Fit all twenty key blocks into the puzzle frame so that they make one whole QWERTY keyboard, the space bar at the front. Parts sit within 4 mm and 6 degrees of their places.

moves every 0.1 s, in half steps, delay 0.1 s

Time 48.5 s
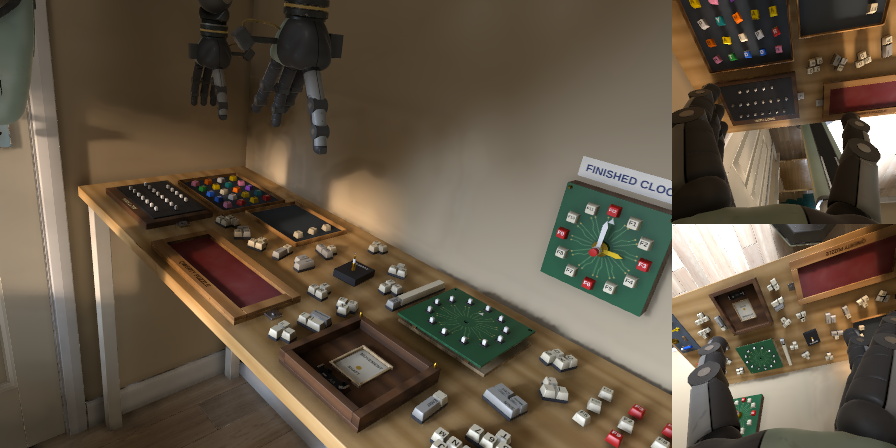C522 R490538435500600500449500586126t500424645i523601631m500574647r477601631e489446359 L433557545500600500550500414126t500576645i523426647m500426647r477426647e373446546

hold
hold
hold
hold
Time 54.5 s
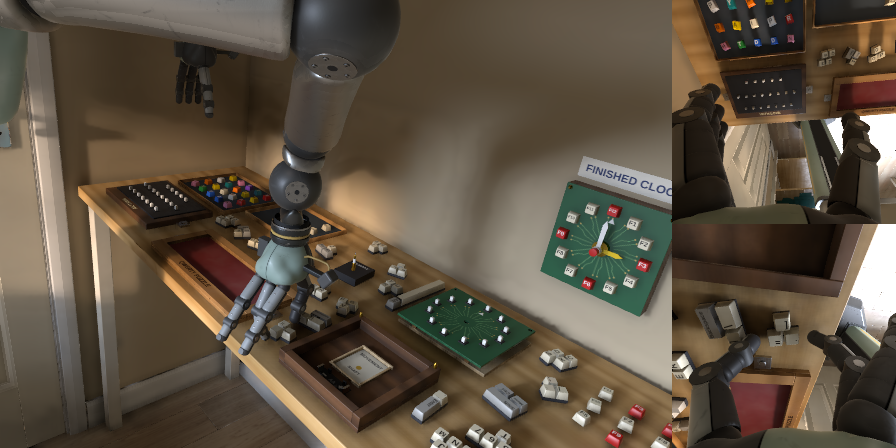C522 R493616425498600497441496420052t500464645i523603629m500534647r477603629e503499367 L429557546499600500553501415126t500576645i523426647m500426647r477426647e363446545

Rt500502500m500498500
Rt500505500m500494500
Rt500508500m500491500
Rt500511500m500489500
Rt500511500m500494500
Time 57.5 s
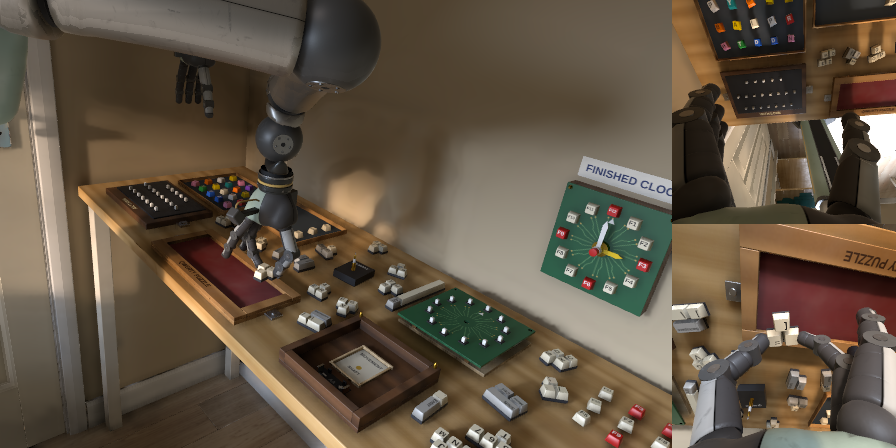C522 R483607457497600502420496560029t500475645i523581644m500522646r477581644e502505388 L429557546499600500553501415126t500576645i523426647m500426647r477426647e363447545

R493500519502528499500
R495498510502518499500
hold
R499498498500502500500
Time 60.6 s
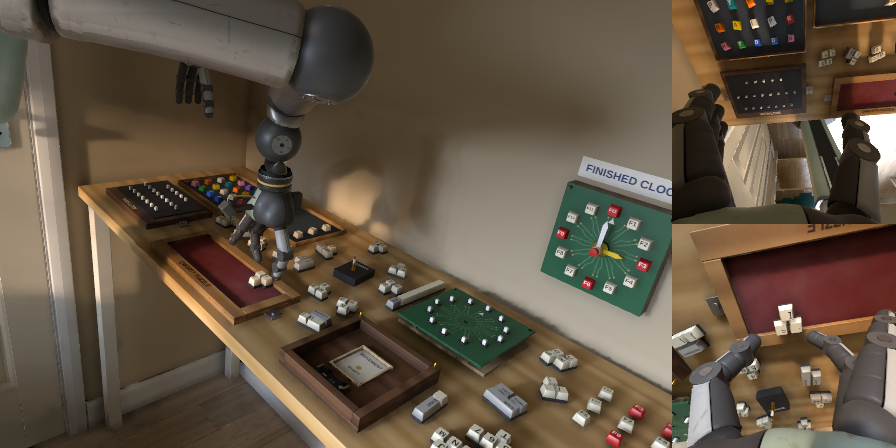C522 R483607459497600502443496582051t500465645i523596635m500533647r477596635e501509390 L429557546499600500553500415126t500576645i523426647m500426647r477426647e363447545

R537494457502554499500e506498452
R538500454500558500500i500503497r500503497e505492455
R539500456500558500500i500502499r500502499e505484457
R540498457500558500500e502492461
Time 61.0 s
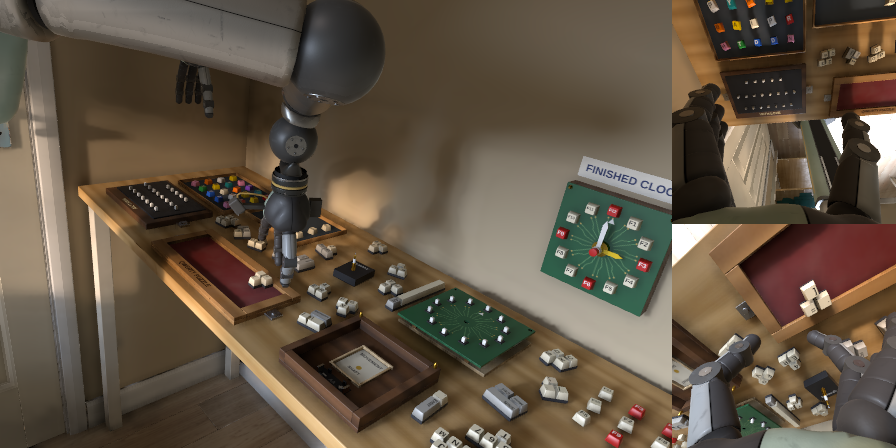C522 R491605450499600504479496598051t500465645i523601630m500534647r477601630e503507380 L429557546499600500553501415126t500576645i523426647m500426647r477426647e363446545

R539498456500558500500e500500458
R539504456500558500500e498506459
R537510457501558497500e497510464
R533516461501552497500e497510472
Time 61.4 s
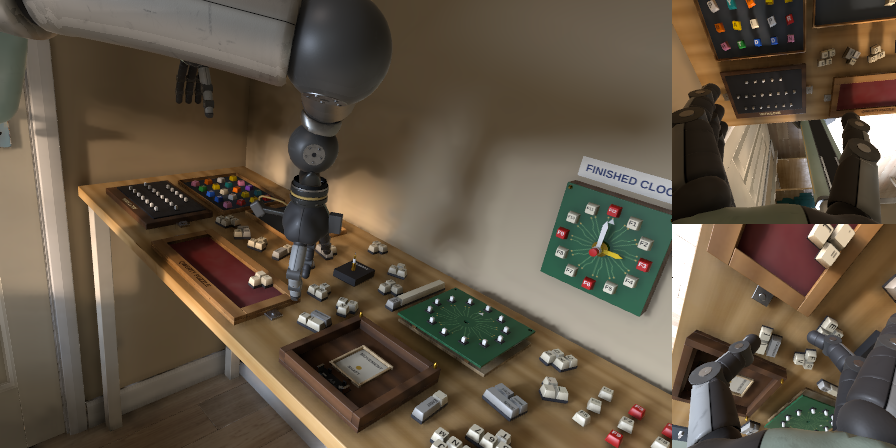C522 R500606441500600504524496597051t500465645i523603629m500534647r477603629e503506370 L429557546499600500553501415126t500576645i523426647m500426647r477426647e363446545

R529520466500542500500e496512479
R520520476500530500500
R511516487500518500500
R503508493500508500500
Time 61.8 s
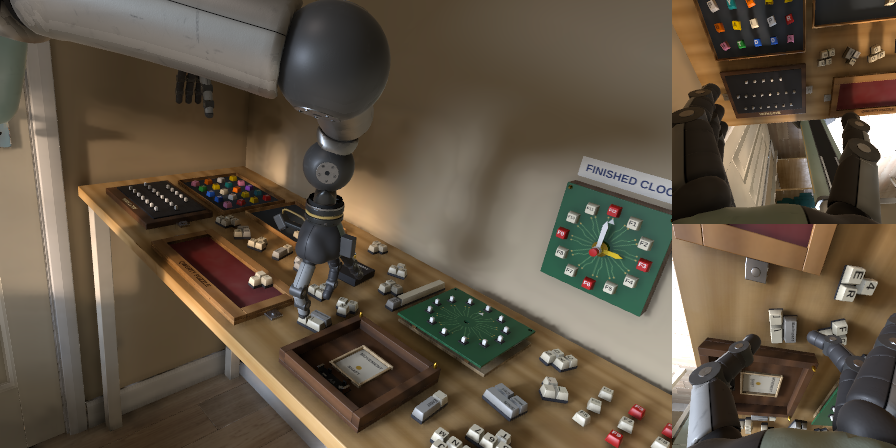C522 R507610434502600503554497584051t500465645i523603629m500534647r477603629e502508364 L429557545499600500553501415126t500576645i523426647m500426647r477426647e363446545

hold
R499498498
hold
hold
R500508500499502498500t500502500m500498500
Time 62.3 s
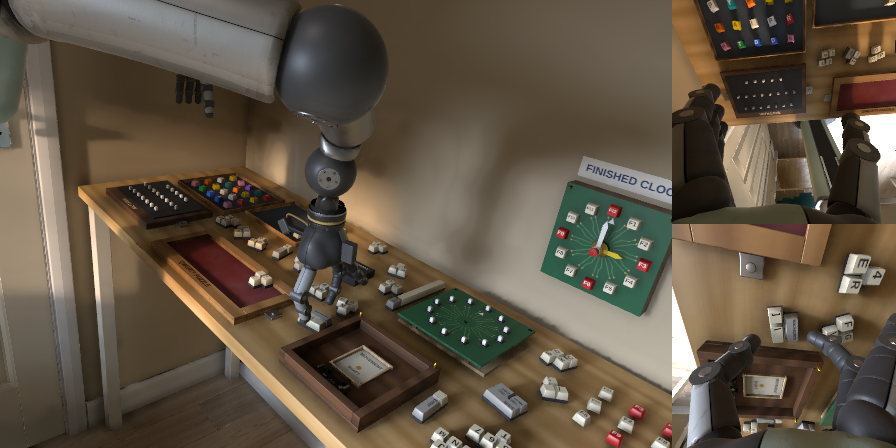C522 R508611433501600503557497582051t500465645i523603629m500534647r477603629e502509364 L429557546499600500553501415126t500576645i523426647m500426647r477426647e363446545

R500518500t500505500m500495500
R500522500502502499500t500508500m500491500
R500520500502502499500t500511500m500489500
R500512500t500501500m500498499
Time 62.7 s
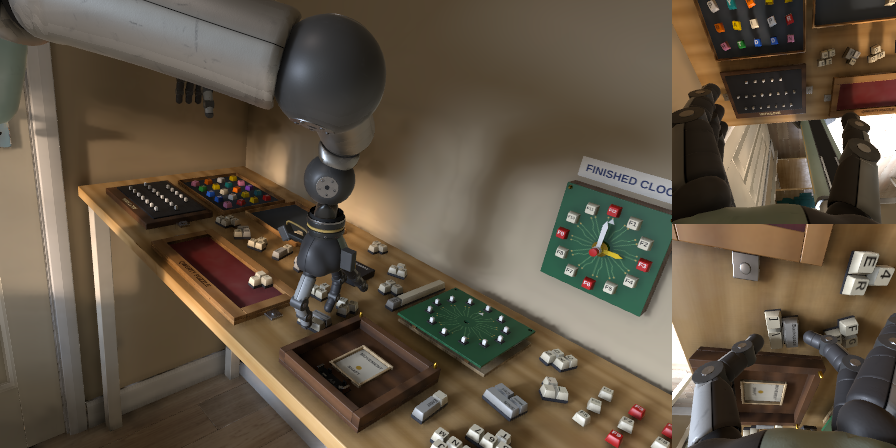C522 R508615434502600503558496581040t500469645i523603629m500528647r477603629e502511364 L429557546499600500553501415126t500576645i523426647m500426647r477426647e363446545

Rt500505499i500499501m500493498r500499501
R497498499t500502500i500500499m500497500r500500499
Rt500504500
Rt500501500i500501499m500499500r500501499
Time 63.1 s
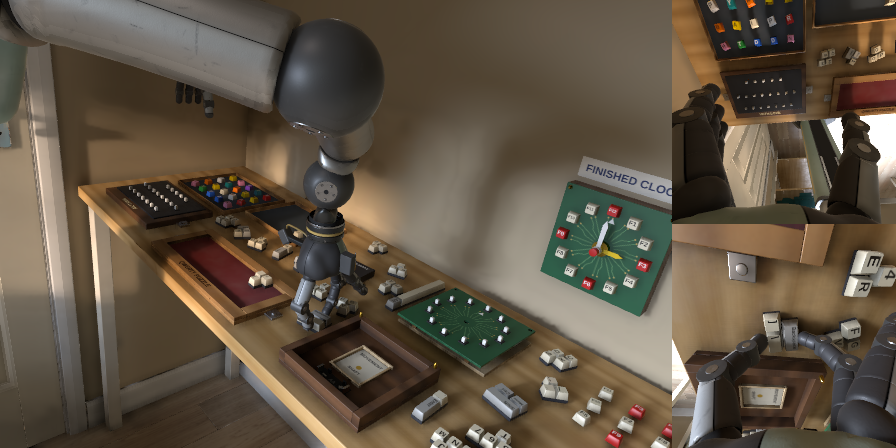C522 R508616434503600503558496581032t500473645i523601631m500523646r477601631e502512365 L429557546499600500553501415126t500576645i523426647m500426647r477426647e363446545

Rt500504499i500501499m500494498r500501499
R499492498t500507498i500498502m500488496r500498502
R497484499i500494505r500494505
R493474504500502500500t500509498i500493505m500488497r500493505
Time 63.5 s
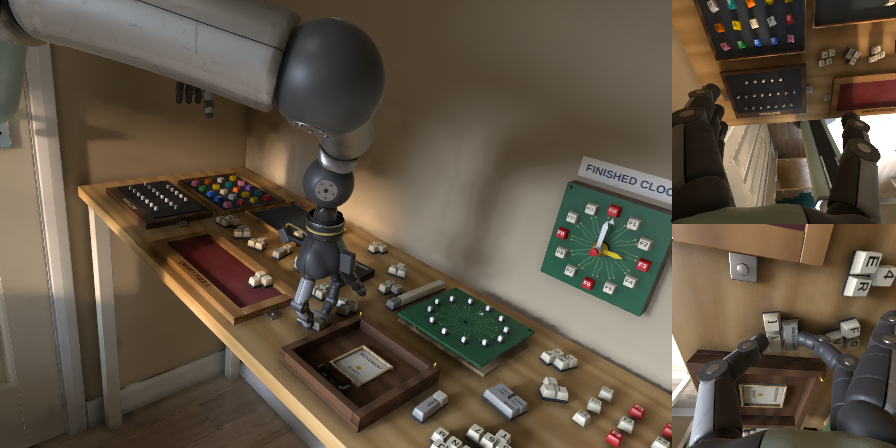C522 R508615434503600503558496581029t500474645i523598633m500521646r477598633e502512365 L429557546499600500553501415126t500576645i523426647m500426647r477426647e363446545

R486466511500504500500i500493505r500493505
R470466523500510500500
R456472536500514500500i500494504m500488496r500494504
R443482549500518500500e505488558
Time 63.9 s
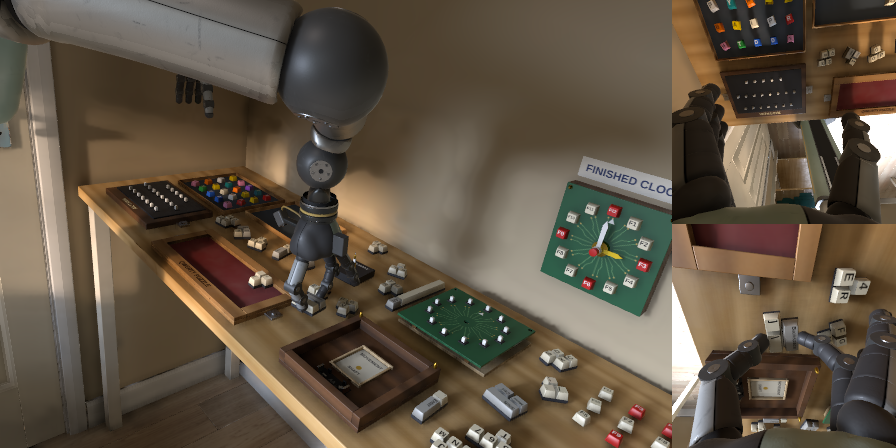C522 R503609437503600503563496578029t500475645i523591639m500522646r477591639e502509366 L429557545499600500553501415126t500576645i523426647m500426647r477426647e363446545

R434492557500520500500e504482572
R436498553500520500500
R445500545500516500500
R462502530500512500500
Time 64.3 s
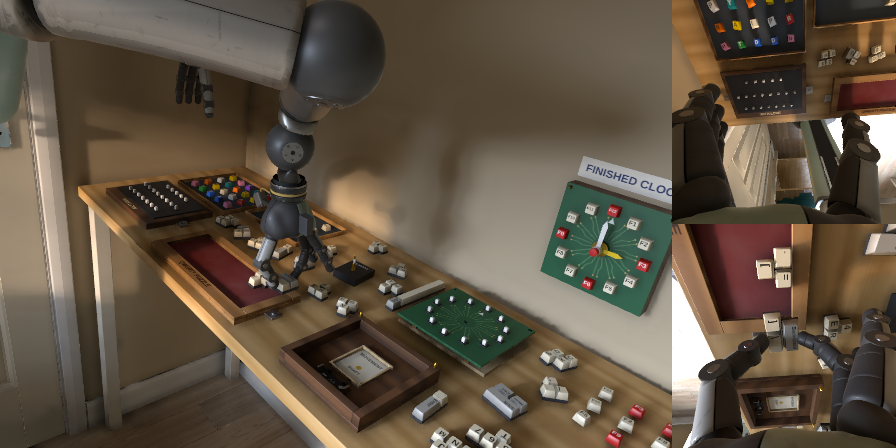C522 R490607449503600502573496568029t500475645i523586642m500522646r477586642e503508379 L429557546499600500553501415126t500576645i523426647m500426647r477426647e363446545

R477500516
R490500506
R496500500502498499500
hold
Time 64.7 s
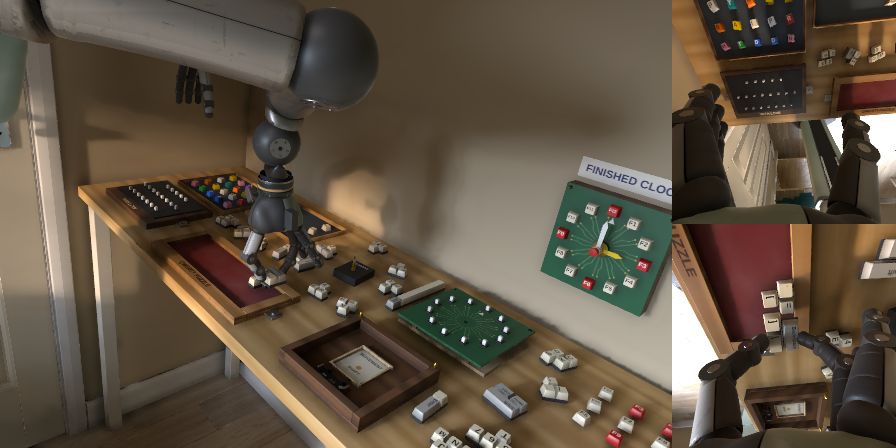C522 R486608453503600502575496565029t500475645i523586642m500522646r477586642e502509385 L429557546499600500553501415126t500576645i523426647m500426647r477426647e363446545

hold
hold
R498502497
R497506495
R499512494
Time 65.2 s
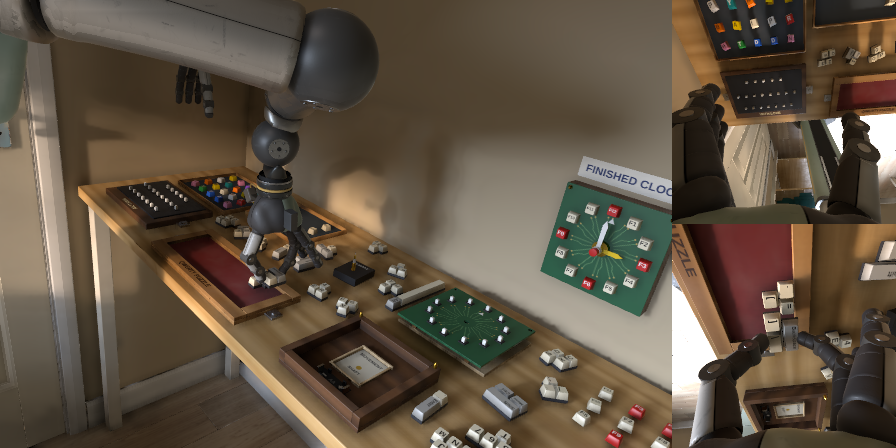C522 R486608452504600502575496566029t500475645i523586642m500522646r477586642e502510385 L429557546499600500553501415126t500576645i523426647m500426647r477426647e363446545

R499516494
R498518497
R499516498
R499512498
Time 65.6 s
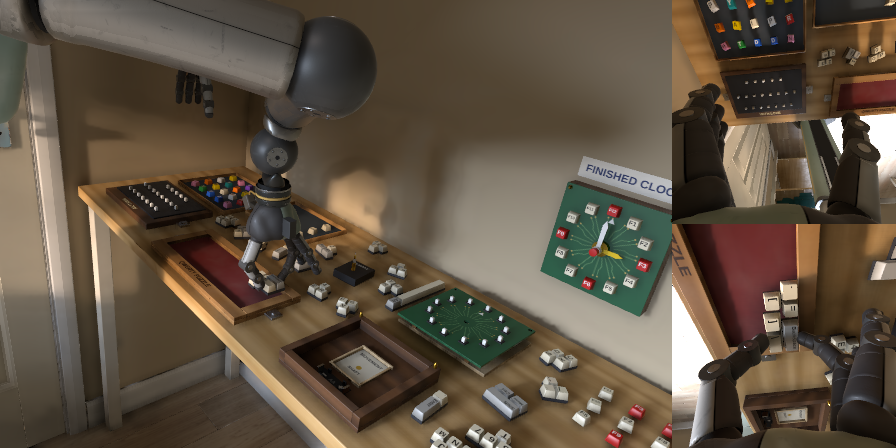C522 R485612452503600502575496566029t500475645i523586642m500522646r477586642e502512384 L429557546499600500553501415126t500576645i523426647m500426647r477426647e363446545

R499508498
R501504497
R501502497
hold
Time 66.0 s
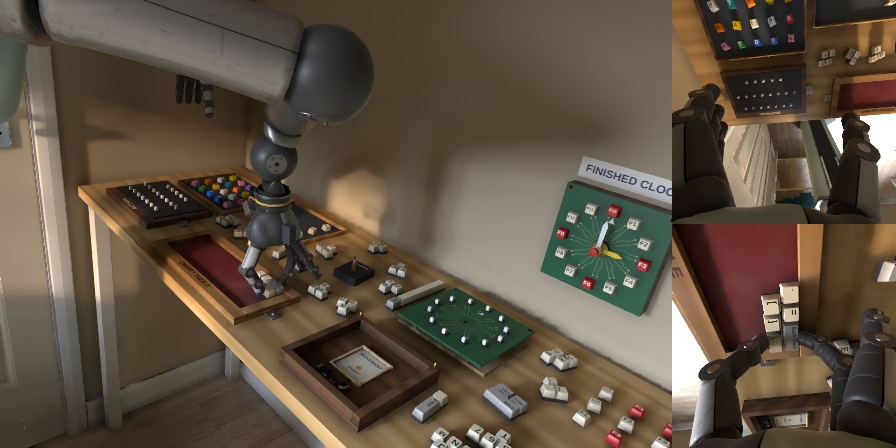C522 R486614452503600502575496566029t500475645i523586642m500522646r477586642e501513385 L429557546499600500553501415126t500576645i523426647m500426647r477426647e363446545

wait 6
Rt500504499m500493498
Rt500500499m500499500
Rt500499500m500501500
hold
Rt500499500m500501500
Rt500499500m500501500
R499492498t500495500i500501499m500505500r500501499
R501482497t500491500i500508494m500509500r500508494
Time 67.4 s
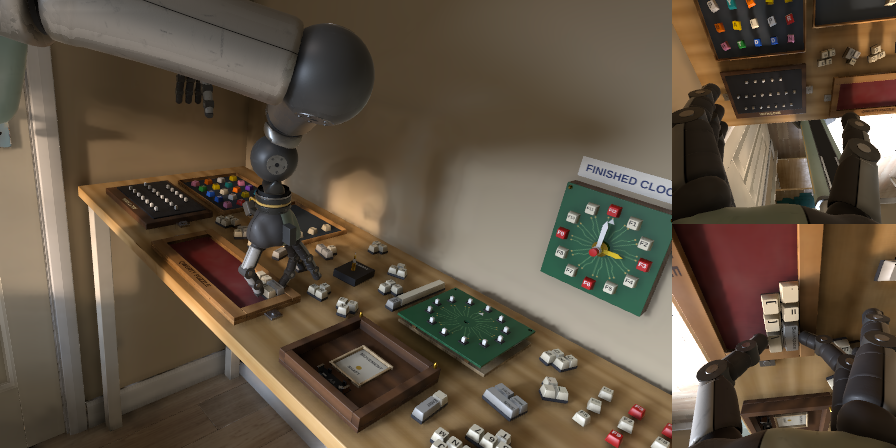C522 R486614452503600502575496566033t500473645i523586642m500524647r477586642e501513384 L429557546499600500553501415126t500576645i523426647m500426647r477426647e363446545

R506470491t500489500i500510493m500512500r500510493
R516462481t500488500i500512491m500512500r500512491
R532462464t500488500i500510493m500512500r500510493e508470463
R546466449498498501500t500489500i500507494m500511500r500507494e507470446
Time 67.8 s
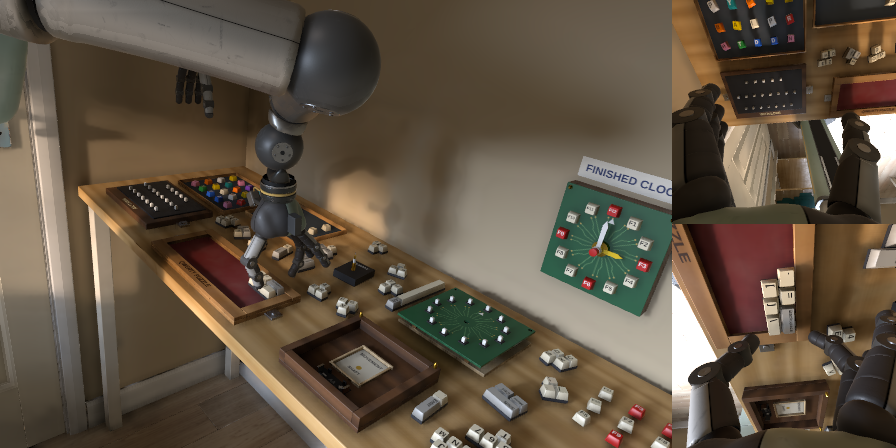C522 R489607449504600503575496566057t500461645i523597634m500537647r477597634e502510381 L429557546499600500553500415126t500576645i523426647m500426647r477426647e363446545

R558480434499498503500e503478432
R570490427e499484426
R574496422500498500500e495488426
R575498419e493486434
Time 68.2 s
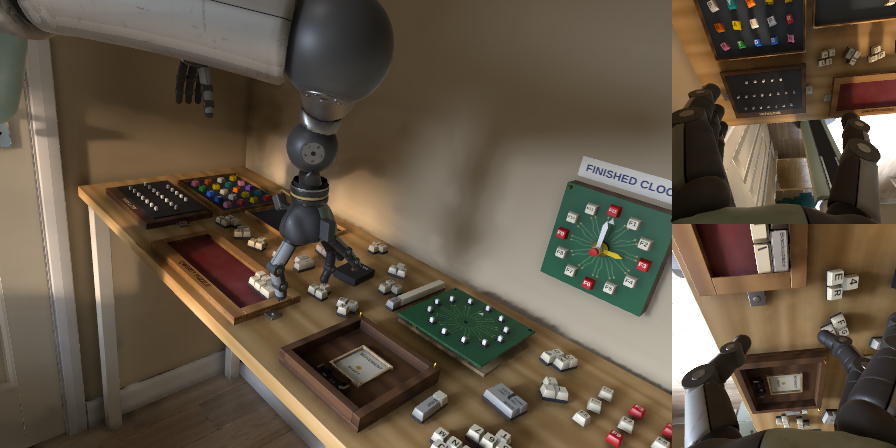C522 R503604435503600502574496567074t500453645i523602630m500545647r477602630e503505367 L429557546499600500553501415126t500576645i523426647m500426647r477426647e363446545

R573498420498498501500e491490442
R575498419i500501500r500501500e489494448
R576498421e488496453
R574498422500498500500e488494458
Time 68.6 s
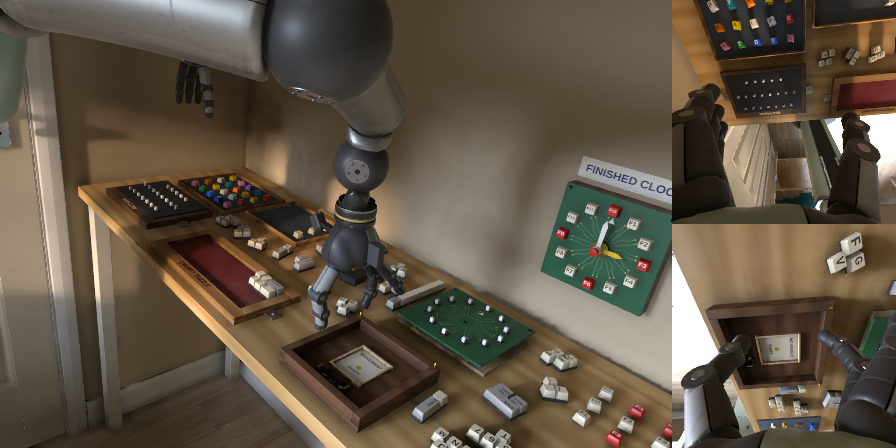C522 R520604418502600502573497568075t500453645i523603629m500546647r477603629e501502353 L429557546499600500553501415126t500576645i523426647m500426647r477426647e363446545

R573500423e489490467
R573500423
R574504425500498500500
R568516426498498501500
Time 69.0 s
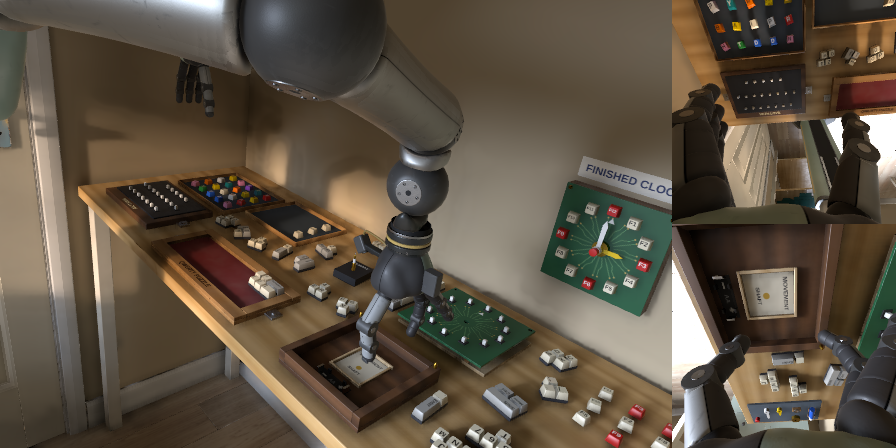C522 R537604401502600502572497569075t500452645i523603629m500546647r477603629e498500344 L429557545499600500553501415126t500576645i523426647m500426647r477426647e364446545

R555520441
R541524456
R522522475
R509516488
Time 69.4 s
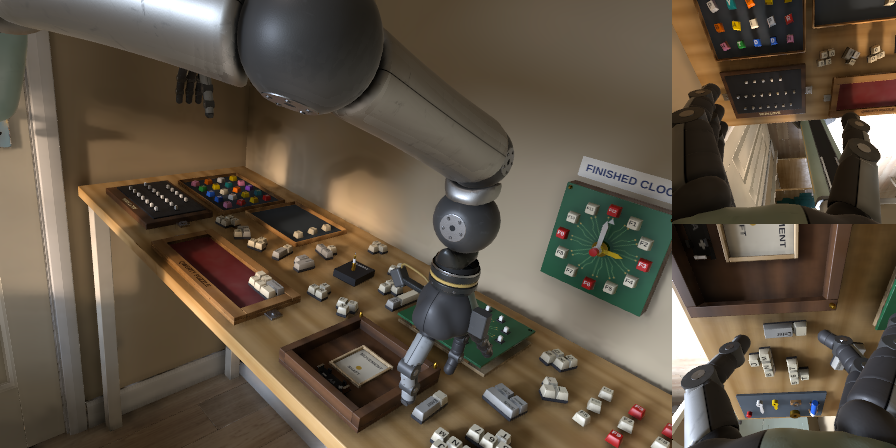C522 R548609390501600502572498569075t500452645i523603629m500546647r477603629e498503344 L429557545499600500553501415126t500576645i523426647m500426647r477426647e364446545

R502508496
hold
hold
hold
R497498499
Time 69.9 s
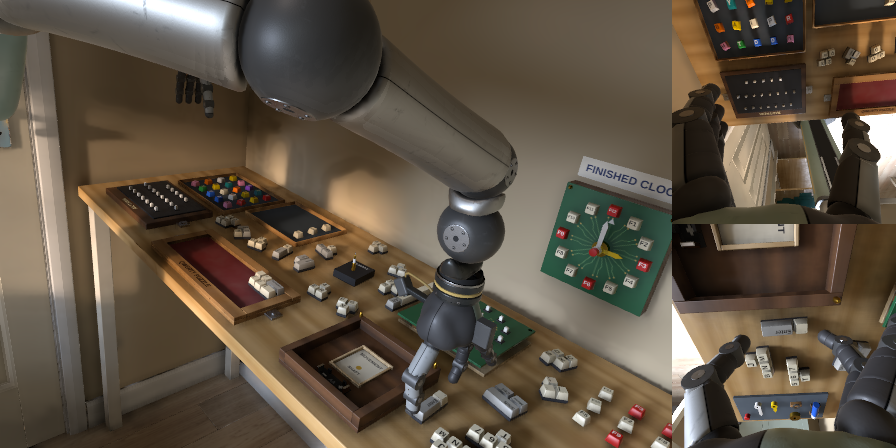C522 R549611389501600502572498569075t500452645i523603629m500546647r477603629e498504345 L429557545499600500553501415126t500576645i523426647m500426647r477426647e364446545

hold
R496498500
hold
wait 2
R498506501t500503500m500496500
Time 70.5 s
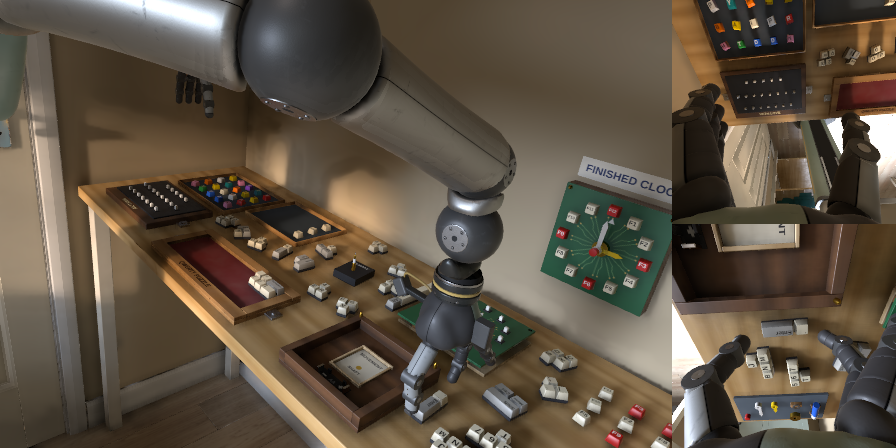C522 R549611389502600501572498569075t500452645i523603629m500546647r477603629e498504344 L429557545499600500553501415126t500576645i523426647m500426647r477426647e364446545

R501518502t500506500m500493500
R501522502t500510500m500490500
R501520502t500511500m500489500
Rt500502500i500499501m500496500r500499501
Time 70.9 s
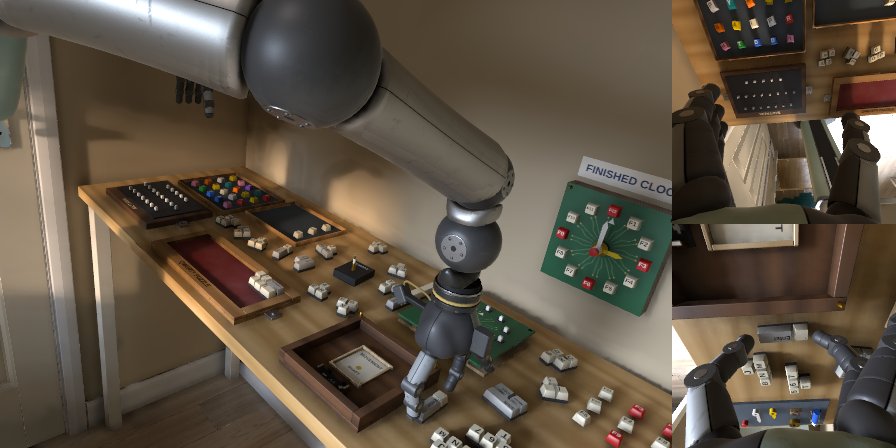C522 R550615389501600501572498569061t500459645i523603629m500538647r477603629e499506346 L429557545499600500553501415126t500576645i523426647m500426647r477426647e364446545

R497502499t500506500i500496503m500491499r500496503
Rt500509499i500494505m500487498r500494505
Ri500494505r500494505
Rt500510498i500494505m500486497r500494505
